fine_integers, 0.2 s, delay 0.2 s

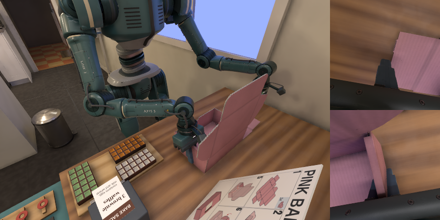R 487 -101 21, 28 -2 -96, -5 -100 1, 9. L 495 330 35, -1 0 -100, -6 -100 0, 0. Base. Camera 695 -396 514, -62 51 -60, 65 76 -3
48722,-10072,2054,30925,-679,4494,879,49496,33022,3541,31367,-886,-135,0,0,0,0

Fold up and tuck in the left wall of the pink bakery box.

48462,-10310,1058,30728,-753,4275,0,49220,32267,771,31371,-887,-143,0,-6,1,0
